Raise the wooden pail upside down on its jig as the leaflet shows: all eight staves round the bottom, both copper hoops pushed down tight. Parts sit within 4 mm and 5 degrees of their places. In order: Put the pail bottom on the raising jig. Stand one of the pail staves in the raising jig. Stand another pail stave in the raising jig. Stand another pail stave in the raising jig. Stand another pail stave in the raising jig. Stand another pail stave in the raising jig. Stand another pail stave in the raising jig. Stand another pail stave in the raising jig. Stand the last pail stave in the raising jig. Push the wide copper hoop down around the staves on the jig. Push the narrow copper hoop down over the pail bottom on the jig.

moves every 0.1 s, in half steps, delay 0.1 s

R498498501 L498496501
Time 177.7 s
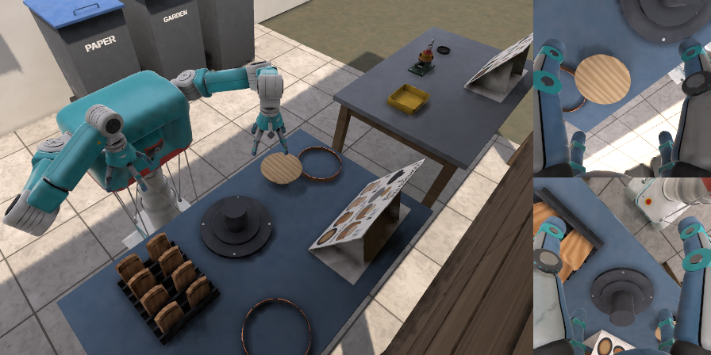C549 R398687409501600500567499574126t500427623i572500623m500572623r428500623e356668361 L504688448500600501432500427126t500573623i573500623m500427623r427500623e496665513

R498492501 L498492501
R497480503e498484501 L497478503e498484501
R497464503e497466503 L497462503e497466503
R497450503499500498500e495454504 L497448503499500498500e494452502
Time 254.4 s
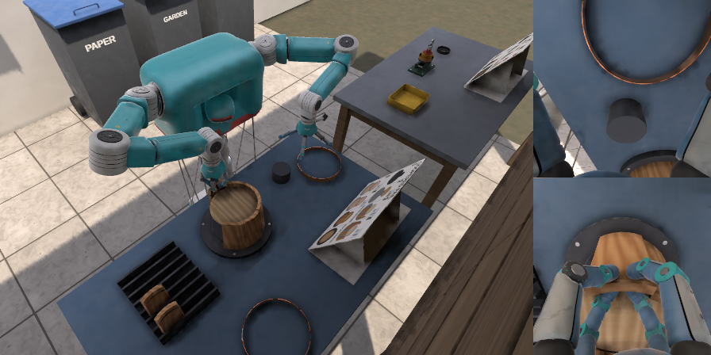C549 R457725431500600501600500498014t500486621i515500621m500514621r486500621e404644391 L541734493500600500598500478126t500605599i604500600m500396600r396500600e579662553

R505504497i470499478m502474482r527499481
R502502499500500500500i470499478m502474482r527499481
R503502497501500502500i471499479m502474482r527499481
R503502497503500505500t501517489i471499479m502474482r527499481
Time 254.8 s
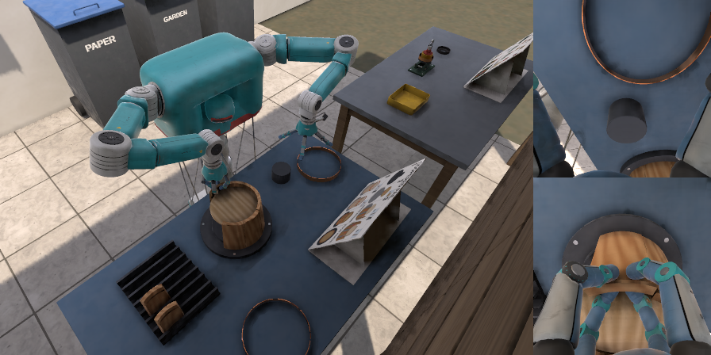C549 R458725430500600501600500498014t500486621i515500621m500514621r486500621e404645391 L541734493500600500598500478126t500605599i604500600m500396600r396500600e579662553

R503502497503500505500i471499479m502474481r527499481
R503502497503500503500i471499479m502474482r527499481
Ri471499479m502474482r527499481
R500500500i471499479m503474481r527499481
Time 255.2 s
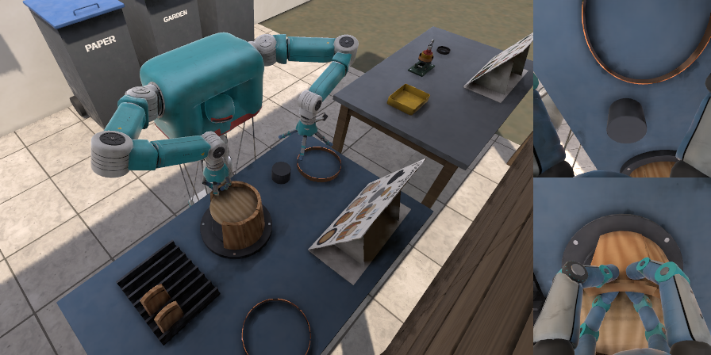C549 R459725429498600504600502498014t500486621i515500621m500514621r486500621e405645391 L541734493500600500598500478126t500605599i604500600m500396600r396500600e579662553

Rt501517489i471499479m503474481r527499481
Rt501517489i471499479m503474481r527499481
R499498502t501517489i471499479m503474481r527499481
Ri471499479m503474482r527499481
Ri471499479m503474482r527498481
Ri471499479m503474482r527498481
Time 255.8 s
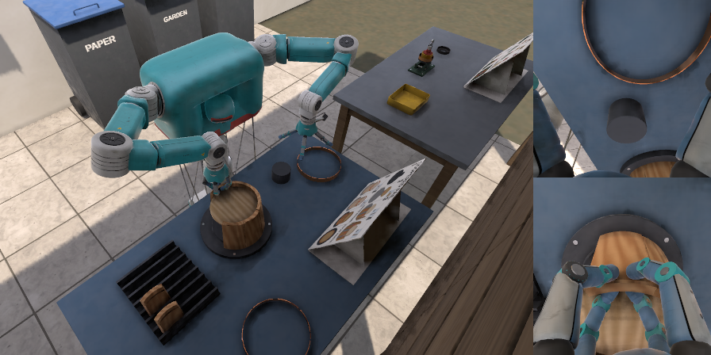C549 R459725429498600504600503498014t500486621i515500621m500514621r486500621e405645391 L541734493500600500598500478126t500605599i604500600m500396600r396500600e579662553

Rt501517489i471498478m503474481r527498481
Rt501517489i470498478m503474481r527498481
Rt501517489i471498478m503474481r527498481
Ri471498479m503474482r527498481
Rt501516490i472498480m502475483r526498482
Rt500508496i485499492m502487493r513499493
Rt500499500i500500501m500500501r500500501
Rt500498500i502500500m500502500r498500500
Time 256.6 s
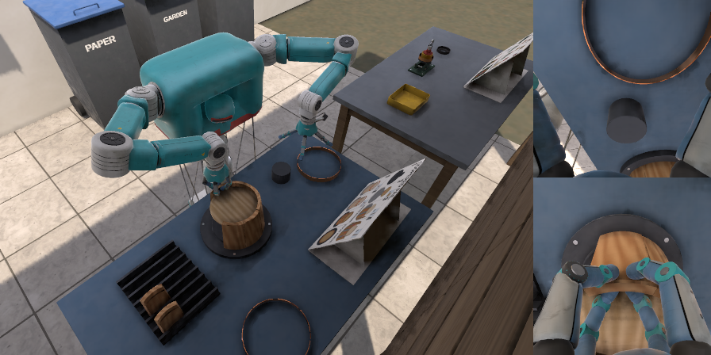C549 R459725429497600503600503498015t500485621i515500621m500514621r485500621e405645391 L541734493500600500598500478126t500605599i604500600m500396600r396500600e579662553

Rt500498500i503500500m500503500r497500500
Rt500497499i504500499m500504499r497500499
Rt500490501i510500501m500511501r490500501
Rt500484501i515500501m500517501r484500501
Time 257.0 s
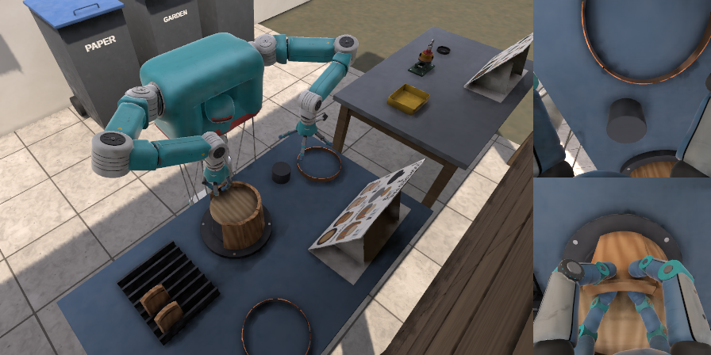C549 R459725429498600503600502498024t500481621i520500621m500519621r481500621e405645391 L541734493500600500598500478126t500605599i604500600m500396600r396500600e579662553

Rt500487502i512500502m500514502
Rt500493501i507500501m500508501r492500501
hold
R499488502
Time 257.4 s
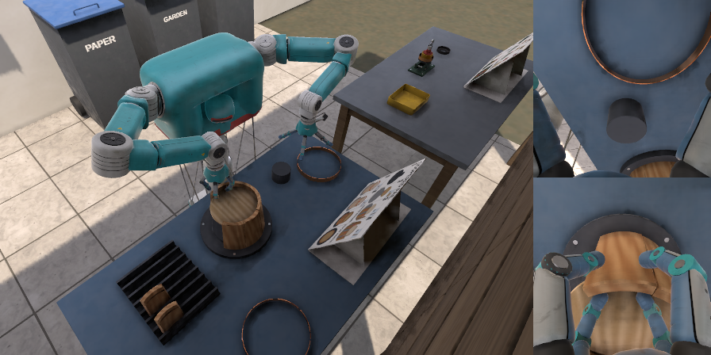C549 R459725429498600503600502498050t500468623i531500623m500531623r469500623e405645391 L541734493500600500598500478126t500605599i604500600m500396600r396500600e579662553

R500474500
R495456488
R487442470
R473450437501498502500
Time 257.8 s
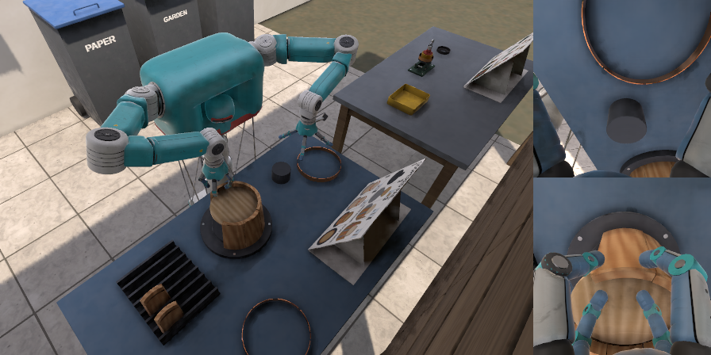C549 R458717426498600503600502498050t500468623i531500623m500531623r468500623e400641392 L541734493500600500598500478126t500605599i604500600m500396600r396500600e579662553

R459476404
R452492382
R449498377501500502500
R449498379e443504512
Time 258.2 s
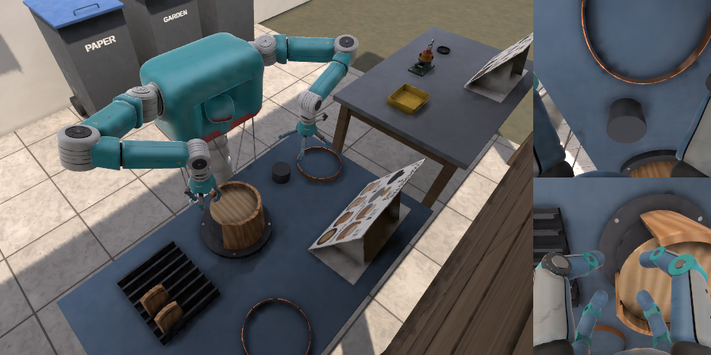C549 R449714403496600505600504499050t500468623i531500623m500531623r469500623e382642393 L541734493500600500598500478126t500605599i604500600m500396600r396500600e579662553

R451498380499498502500
R451496380499498502500
R449496379501498502500
R451496380499498502500
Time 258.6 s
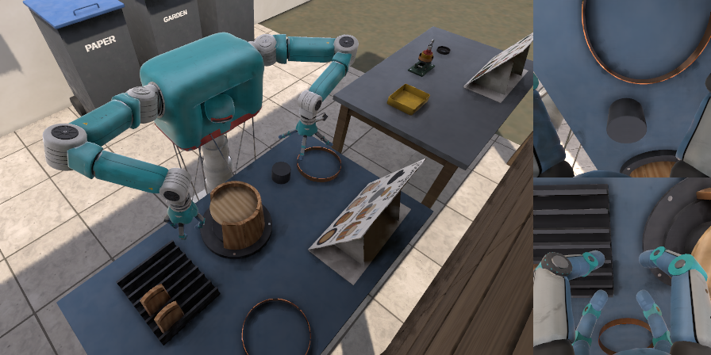C549 R439714376495600506600505500050t500468623i531500623m500531623r469500623e374644395 L541734493500600500598500478126t500605599i604500600m500396600r396500600e579662553

R451496380499498502500
R454500385499498502500e519512491
R456504391499498502500e530514487
R461512403e535520484
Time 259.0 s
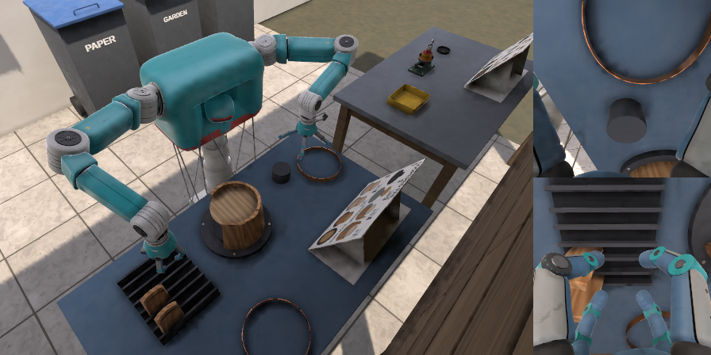C549 R429714350494600506600506501050t500468623i531500623m500531623r469500623e378647393 L541734493500600500598500478126t500605599i604500600m500396600r396500600e579662553

R467520419
R474520440
R482516460
R491508479
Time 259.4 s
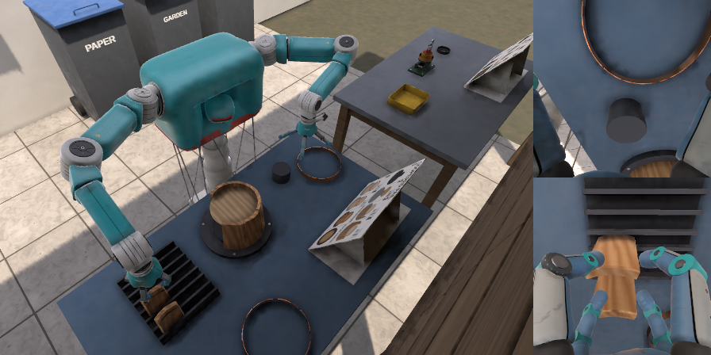C549 R423719336494600506600506502050t500468623i531500623m500531623r469500623e384652390 L541734493500600500598500478126t500605599i604500600m500396600r396500600e579662553

R498502493
R498498499
hold
Ri499500500
R499506502t500509500i491500500m500492500r509500500
R499520502500502500500t500511500i488500500m500489500r512500500
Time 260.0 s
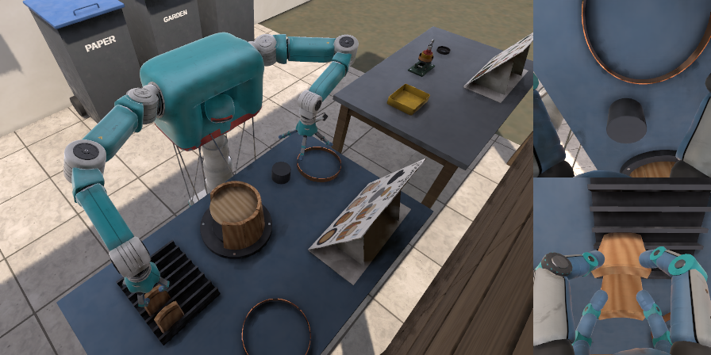C549 R423720335494600506600506502049t500468623i531500623m500531623r469500623e385653390 L541734493500600500598500478126t500605599i604500600m500396600r396500600e579662553

R500530500t500512500i488500500m500489500r512500500
R500530500501502498500t500503499i495500498m500495499r505500498
R499522502t500511495i483500492m500484493r516500492
Rt500502499i496500499m500497499r504500499
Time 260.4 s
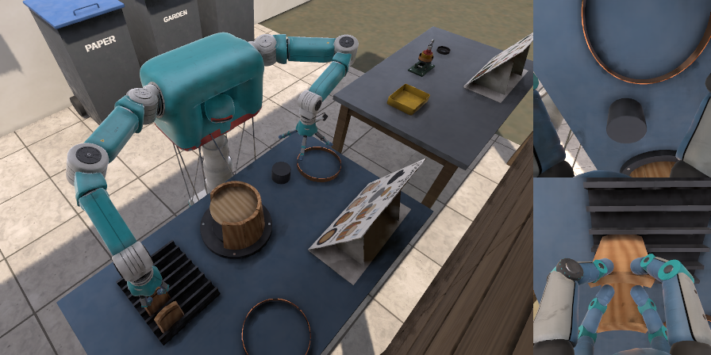C549 R423726335495600506600505500028t500479623i519500622m500521622r480500622e385656389 L541734493500600500598500478126t500605599i604500600m500396600r396500600e579662553

Rt500510496i485500494m500486494r514500494
Rt500515492i476500486m500478487r522500488
Rt500520489i471500480m500472482r527500482
Rt500518489m500475482
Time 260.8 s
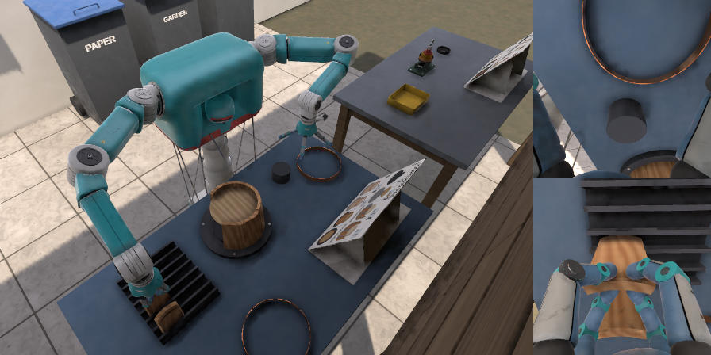C549 R423727335495600506600505500016t500485620i515500621m500515620r486500620e385656389 L541734493500600500598500478126t500605599i604500600m500396600r396500600e579662553

Ri471500480m500475483r526500482
R498496501i471500479
R498494501
R499486502
R499474502
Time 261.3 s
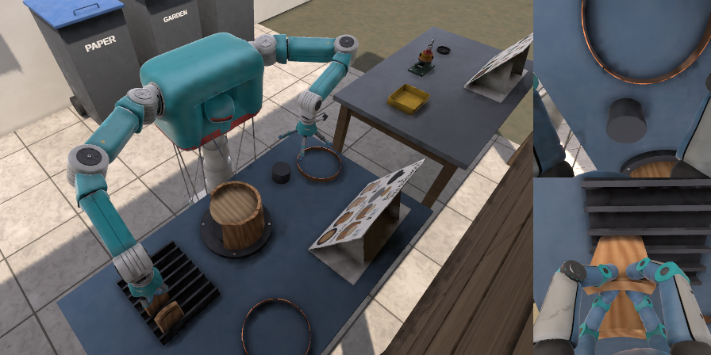C549 R423727335495600506600505500015t500485621i515500621m500514620r486500620e385656389 L541734493500600500598500478126t500605599i604500600m500396600r396500600e579662553

R500454506499498502500
R502434517498496501500
R510442548498486499500e465460514
R519468586500472500500e451462520
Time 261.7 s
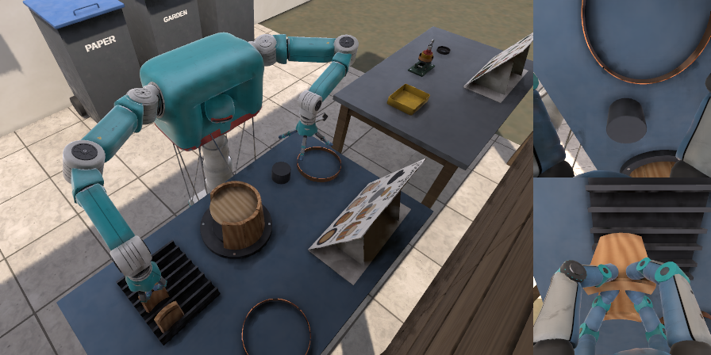C549 R423716338494600505600506503015t500486620i515500621m500514620r487500620e380650391 L541734493500600500598500478126t500605599i604500600m500396600r396500600e579662553

R524490607502464501500e451474520
R526498614502462499500e458478520
R527500617502462499500e467486516
R529498617500462500500e476490512
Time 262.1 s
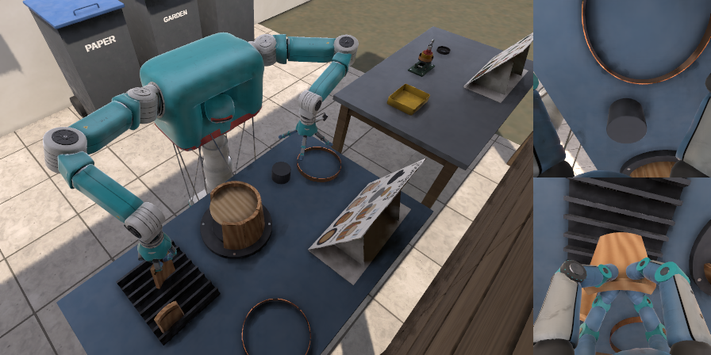C549 R428715361493600503596505529015t500486620i515500621m500514620r487500620e371645396 L541734493500600500598500478126t500605599i604500600m500396600r396500600e579662553

R529500617500462500500e488492507
R528500615502462501500e497490503
R529502609502466499500
R533504602502470499500
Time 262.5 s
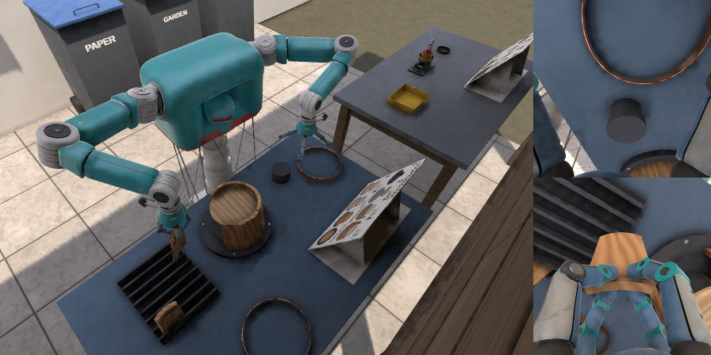C549 R435715388493600500582506557015t500486620i515500621m500514620r487500620e370643396 L541734493500600500598500478126t500605599i604500600m500396600r396500600e579662553

R537508588502476499500
R537512578501482498500
R538514568501486496500t500516490i471500478m501476483r526500481
R538514560501490496500m501476483
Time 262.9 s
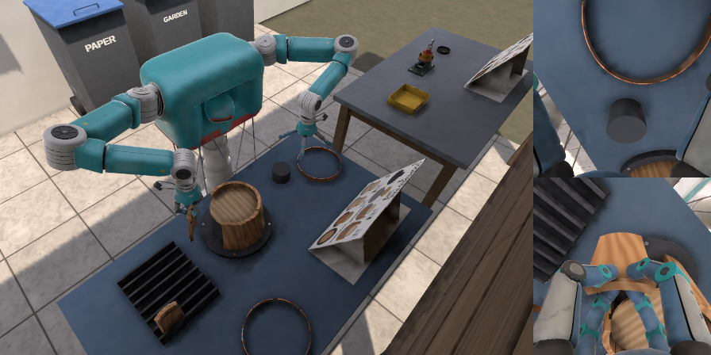C549 R442718404493600500573505568015t500486620i515500621m500514620r487500620e379644393 L541734493500600500598500478126t500605599i604500600m500396600r396500600e579662553

R533514548501492496500m501476483
R524510535501494496500m501476483
R513504520m502476483
R504500509m502476483
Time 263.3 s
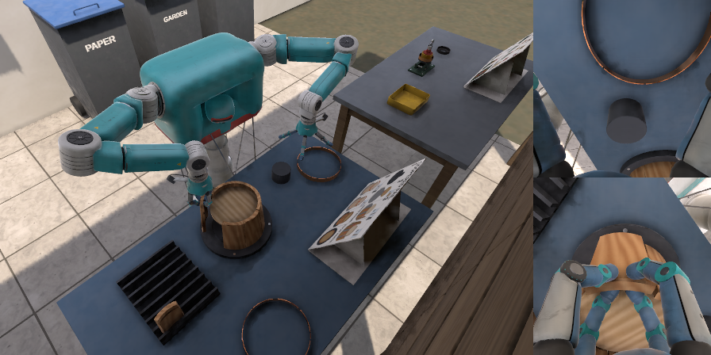C549 R449721413496600500570503572015t500485620i515500621m500514620r487500620e386645391 L541734493500600500598500478126t500605599i604500600m500396600r396500600e579662553

Rm502476483
Rm502476483
Rm502476483
R501504502499500498500m502476483
R507514504499500496500m502476483e507502498
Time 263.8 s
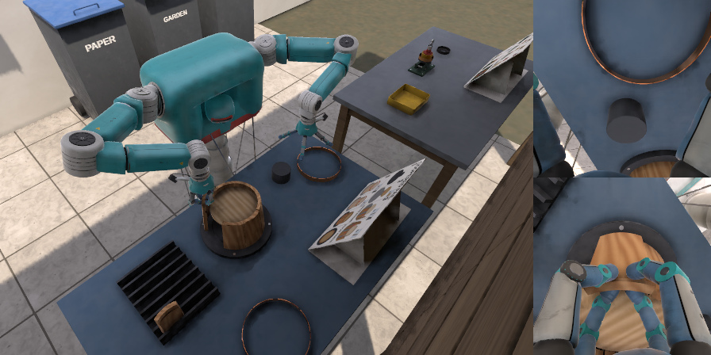C549 R449721413497600500570502572015t500485620i515500621m500514620r487500620e386646391 L541734493500600500598500478126t500605599i604500600m500396600r396500600e579662553

R507516504499500496500i470500477m502476483
R508510502m502476483
R506506502m502476483
R506502502m502476483
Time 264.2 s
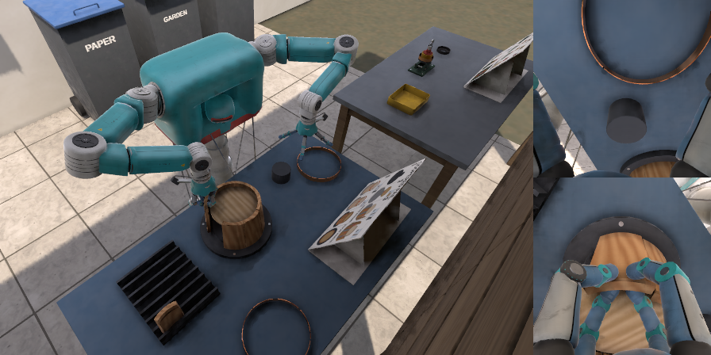C549 R451725414499600500570501571015t500486620i515500621m500514620r487500620e389646391 L541734493500600500598500478126t500605599i604500600m500396600r396500600e579662553

R504500501499500502500i471500478m502476484
R504500501499500504500t500516491m502476483r526501480
R506500502501500504500m502476483
R506500502501500504500m502476484
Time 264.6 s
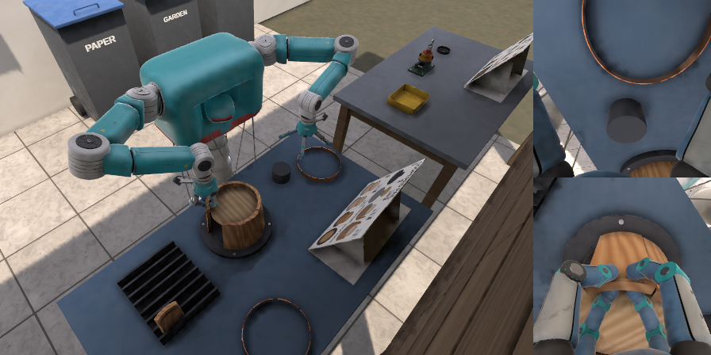C549 R452725414497600499570503572015t500486620i515500621m500514620r487500620e391647390 L541734493500600500598500478126t500605599i604500600m500396600r396500600e579662553

R504500501499500504500m502476484
R502500501m503476484
Rm503476484
Rm503476484
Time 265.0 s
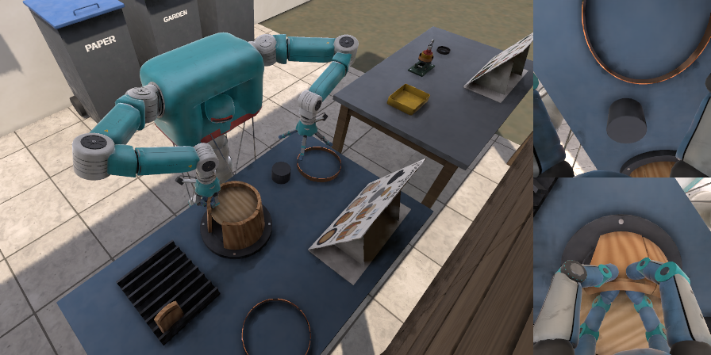C549 R453725414495600500570504572015t500486621i515500621m500514620r487500620e393647390 L541734493500600500598500478126t500605599i604500600m500396600r396500600e579662553

R499498502i471501478m503476484
Ri471501478m503476484
Ri471501478m503476484
R498498499i471501478m503476484
Rt501515491i471501478m503476484r527501480
R499498502t501515491i471501478m503476484r527501480
Rt501515491m503476484r527501480
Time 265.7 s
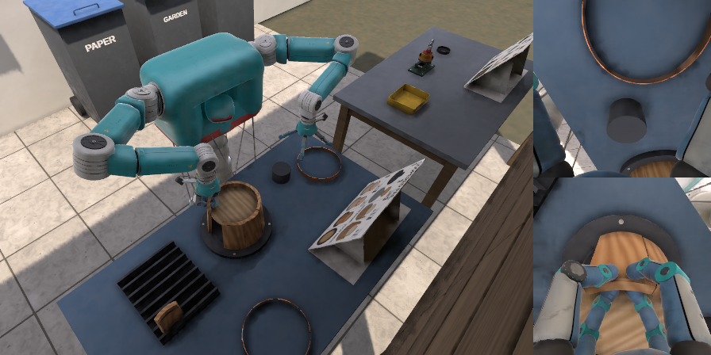C549 R453725414495600500570504571015t500486621i515500621m500514621r487500620e393647390 L541734493500600500598500478126t500605599i604500600m500396600r396500600e579662553

Rt501515491m503476484r527501480
Rt501515491m503476484r527501480
Rt500510494i479501487m502484490r519501488
Rt500502499i495500498m501496498r505500498
Rt500499500i501500500m500501500r499500500
Rt500498500i502500500m500503500r497500500
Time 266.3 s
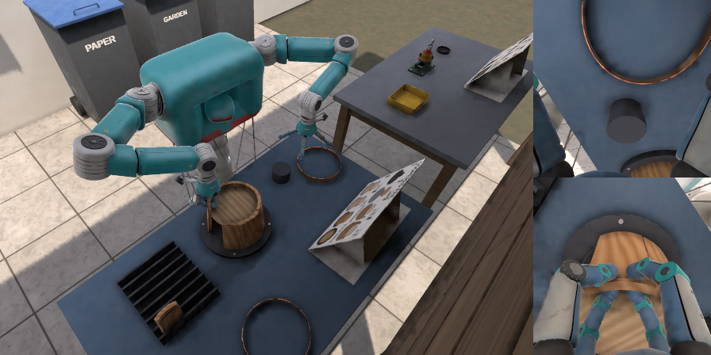C549 R453725414495600499570504572017t500484621i516500621m500515621r486500621e393647390 L541734493500600500598500478126t500605599i604500600m500396600r396500600e579662553

Rt500497500i503500500m500503500r497500500
Rt500494500i506500500m500506500r494500500
Rt500486501i515500501m500515501r485500501
Rt500487502m500515502r485500502
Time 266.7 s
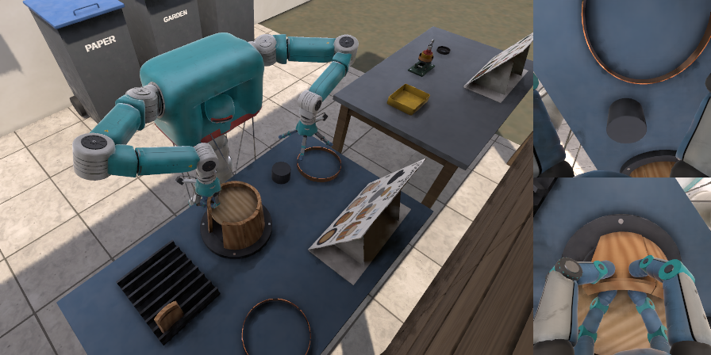C549 R453725414495600499570504572030t500477621i522500622m500521621r479500621e393647390 L541734493500600500598500478126t500605599i604500600m500396600r396500600e579662553

Rt500491502m500511502r489500502
Ri504500501m500505501
R500492500
R498478499
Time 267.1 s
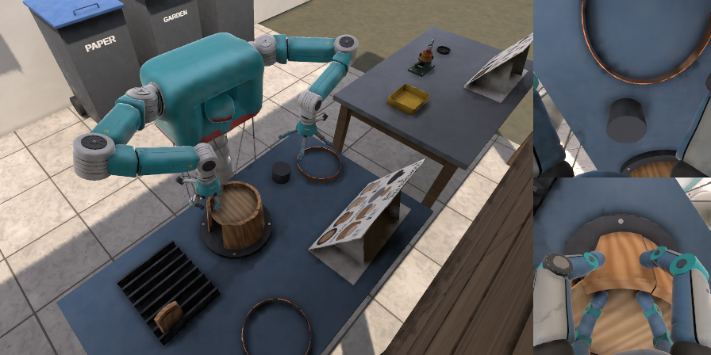C549 R453725414495600499570504571050t500468623i532500623m500532623r469500623e393647390 L541734493500600500598500478126t500605599i604500600m500396600r396500600e579662553

R498462493500504500500
R493448471500510500500
R487446441500516500500
R477466405502526501500
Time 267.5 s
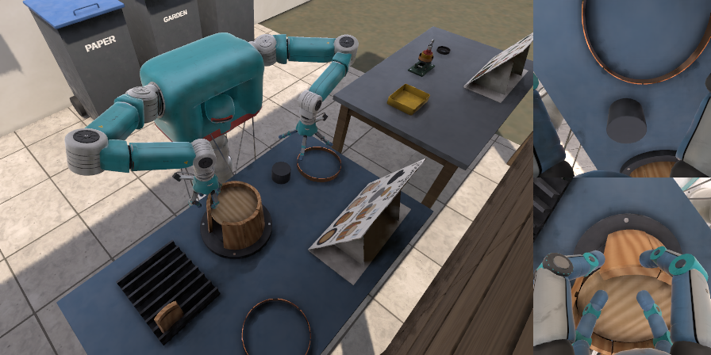C549 R452715407495600500575504566050t500468623i532500623m500532623r469500623e387643392 L541734493500600500598500478126t500605599i604500600m500396600r396500600e579662553

R474488379502534501500
R471498366499538502500
R471498364499538502500e489504501
R471498366499538502500
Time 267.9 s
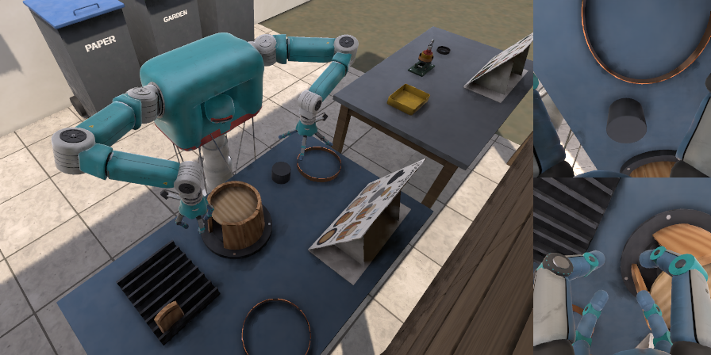C549 R446714380494600503590504544050t500468623i532500623m500532623r469500623e381644393 L541734493500600500598500478126t500605599i604500600m500396600r396500600e579662553

R471496366498538501500
R471500366499538502500
R474498371499536502500
R476500386497532503500
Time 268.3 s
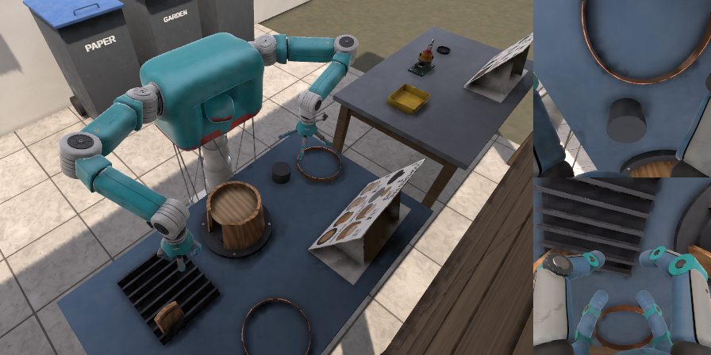C549 R441714350494600506598504518050t500468623i532500623m500532623r469500623e387649390 L541734493500600500598500478126t500605599i604500600m500396600r396500600e579662553

R478502401497528503500
R482506417498520501500
R487512430
R489518441498504501500
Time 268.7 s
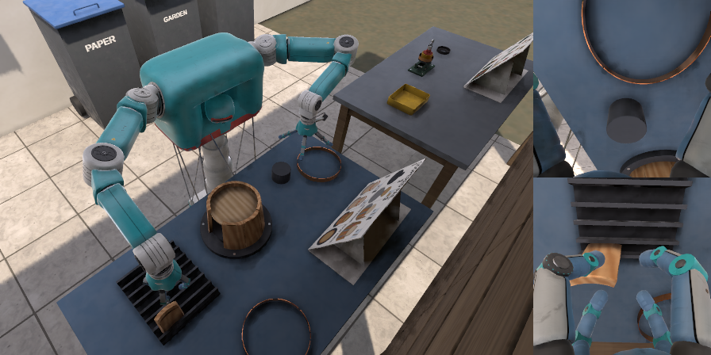C549 R437716331494600506600506503050t500468623i532500623m500532623r469500623e400656388 L541734493500600500598500478126t500605599i604500600m500396600r396500600e579662553

R489518454494502500500
R493514465488500497500
R493506478488500497500
hold
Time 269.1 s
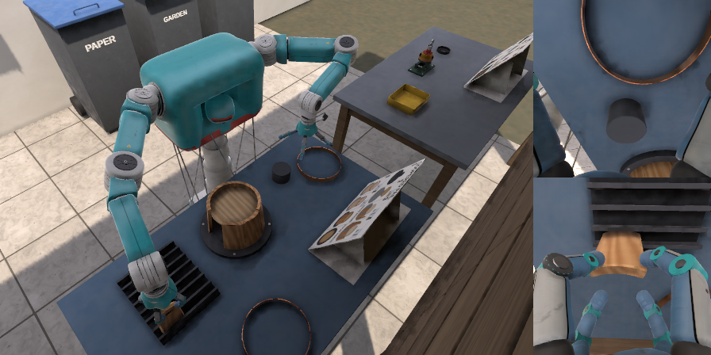C549 R435720323495600501600505502050t500468623i532500623m500532623r469500623e407661388 L541734493500600500598500478126t500605599i604500600m500396600r396500600e579662553

hold
hold
R500510500506502502500t500503500i498500500m500498500r502500500
R500518500508502500500t500511500i489500500m500490500r510500500
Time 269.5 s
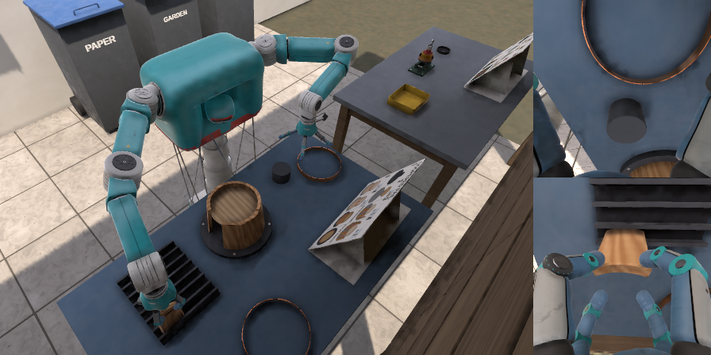C549 R435721323495600501600505501049t500469623i531500623m500532623r469500623e410663389 L541733493500600500598500478126t500605599i604500600m500396600r396500600e579662553

R503514503506502500500t500512500i488500500m500489500r511500500e561534512
Rt500508500i489500500m500489500r511500500e533516509
R497498503t500505500i494500500m500495500r505500500
Ri497500500m500496500r504500500
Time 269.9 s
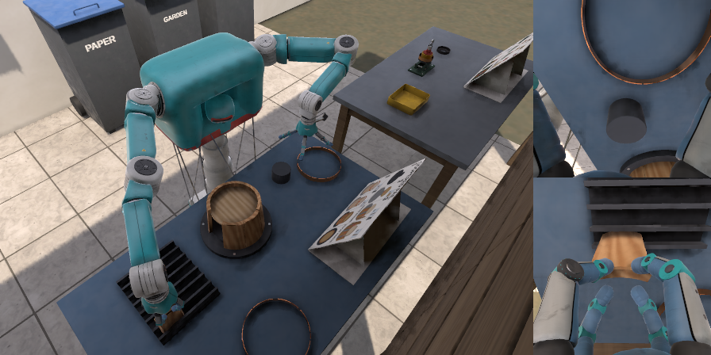C549 R435723323495600505600505500027t500480623i520500623m500521623r480500623e418667390 L541734493500600500598500478126t500605599i604500600m500396600r396500600e579662553

Rt500506498i492500497m500494498r507500497
R498506499t500502499i497500499m500498499r503500499e484496498
R498516499496500499500t500499500i501500500m500499500r500500501e463494492
R496520501496500499500t500498501i503500501m500501501e463494492
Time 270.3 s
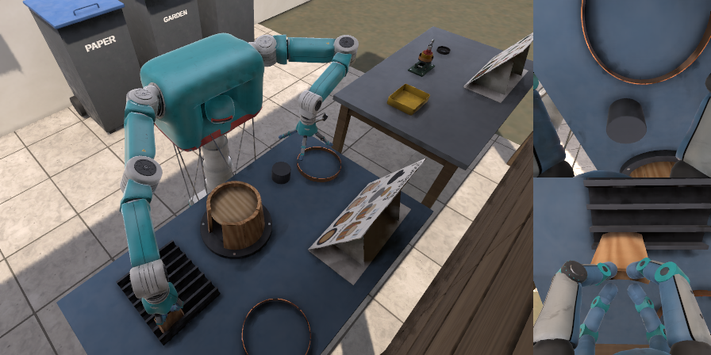C549 R435724323495600504600505500021t500483622i513500620m500517622r483500622e414666389 L541734494500600500598500478126t500605599i604500600m500396600r396500600e579662553

R496524499496500499500i506500504r498500501
R496526499i507500505
Ri509500506
R497524497499500502500i511500507
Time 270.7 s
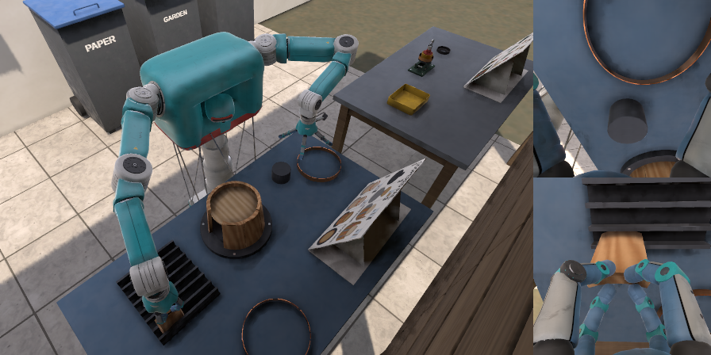C549 R436725323497600502600504500023t500482623i512500618m500518622r482500623e411665389 L541734494500600500598500478126t500605599i604500600m500396600r396500600e579662553

Ri512500508m500501501
Ri514500508
Rt500504500i510500507m500498501r503500500
Rt500505500i505500506m500496501r505500500
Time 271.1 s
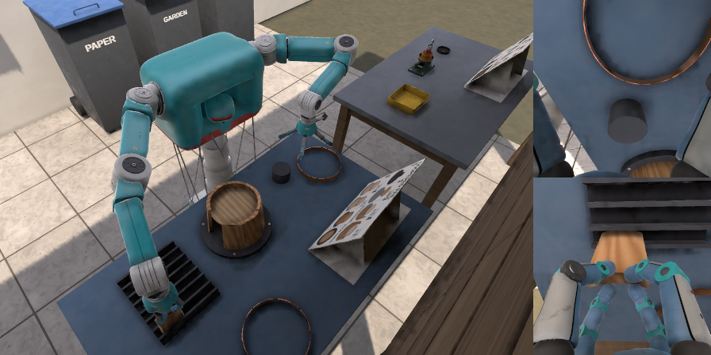C549 R436725323497600501600503499022t500482623i512500619m500518623r482500623e411665389 L541734494500600500598500478126t500605599i604500600m500396600r396500600e579662553

Rt500505500i504500505m500496500
Rt500505500i503500505m500494500r501500500
Rt500500499i502500504m500493499r500500499
hold
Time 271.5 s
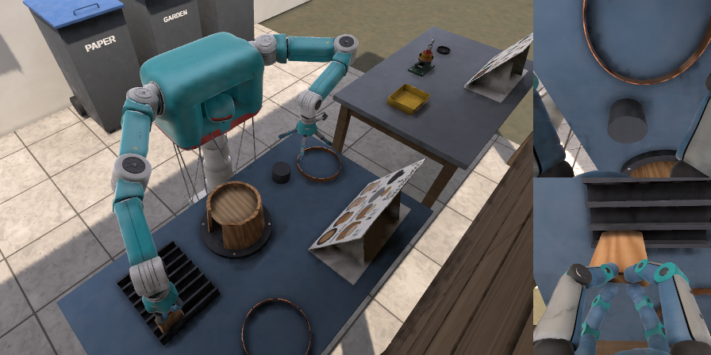C549 R436724323497600501600503499017t500486624i512500619m500517624r483500624e411665389 L541734494500600500598500478126t500605599i604500600m500396600r396500600e579662553

Rm500492499
Ri507500504m500492499
Rm500495498
Rt500509496i497500500m500484491r512500494
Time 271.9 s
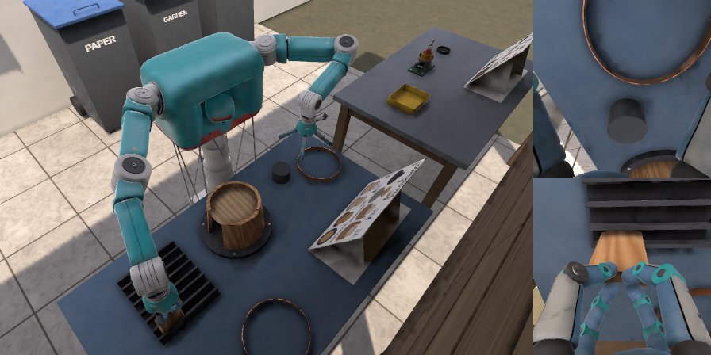C549 R436725323497600501600503499017t500484623i509500618m500515625r484500623e411665389 L541734494500600500598500478126t500605599i604500600m500396600r396500600e579662553

Rt500518490i486500493m500473481r524500485
Rt500524484i478500485m500465471r531500477
Rt500523485i481500487m500467473r528500479
Ri490500493m500471477r527500480
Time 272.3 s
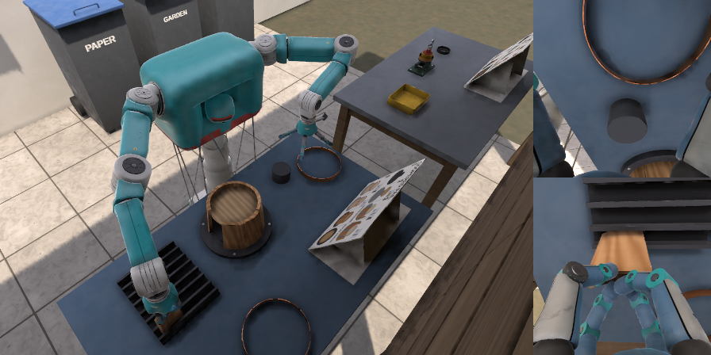C549 R436725323496600501600504499009t500486622i493500608m500509621r489500621e411665389 L541734494500600500598500478126t500605599i604500600m500396600r396500600e579662553

R498516499i499500501m500472478
R498504499i503500504
R498488501501498498500
R499456504
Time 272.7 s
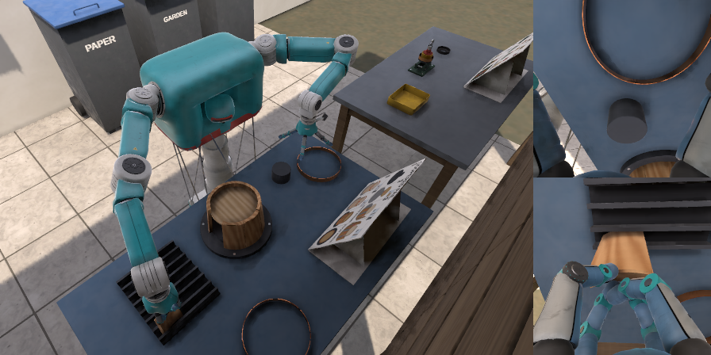C549 R435725323495600502600505499008t500485622i491500606m500506621r491500620e410664388 L541734493500600500598500478126t500605599i604500600m500396600r396500600e579662553

R502428509498494499500
R509434527498480499500i501500503r524500481
R512464549501466498500
R508486556502462499500t500516490i500500504m500480484r525500481
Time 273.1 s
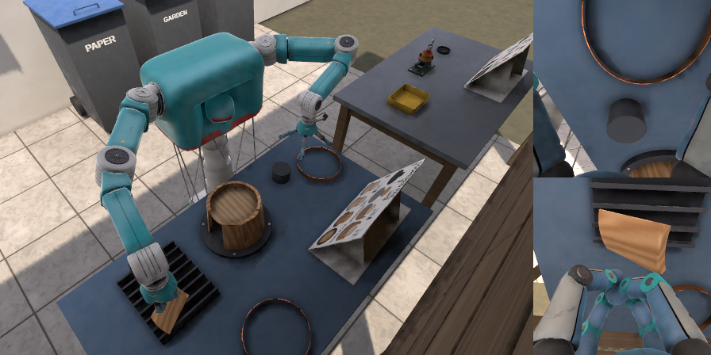C549 R437713329495600500599505512000t500493619i491500606m500500617r492500620e399654388 L541734493500600500598500478126t500605599i604500600m500396600r396500600e579662553

R510490563502458499500t500497504i518500517m500505506r499500503
R510492550501468498500e462478504
R504496524501486498500t500499503i517500516m500503505r501500502e487486503
Rt500502501i511500511m500498501r506500500e500498500
